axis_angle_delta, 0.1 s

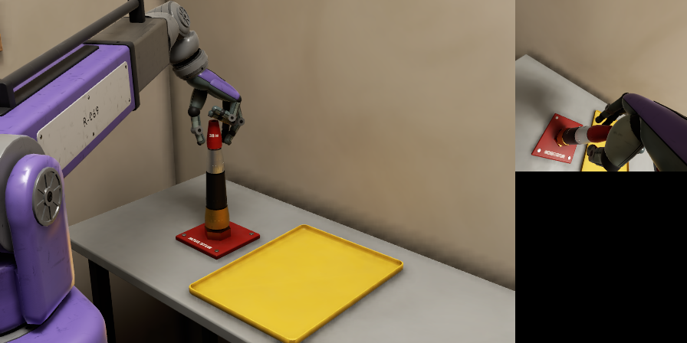R 603 390 1016, -17 -11 -98, 98 -14 -16, 37, tips 14 21 122, 23 73 123, 6 72 123, -8 29 69, -17 30 60. Base. Camera -109 -681 1483, 56 73 -39, 79 -61 -1

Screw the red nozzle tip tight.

position: -0.1 0.1 0.0; rotation: 0.03 -0.01 1.00 32.1; gripper: 3.7; thumb: 0.1 0.0 0.0; index: 0.0 0.0 0.0; middle: 0.0 0.1 0.0; ring: 0.0 0.1 0.3; little: 0.0 0.1 0.7
base: 0.0 0.0 0.0
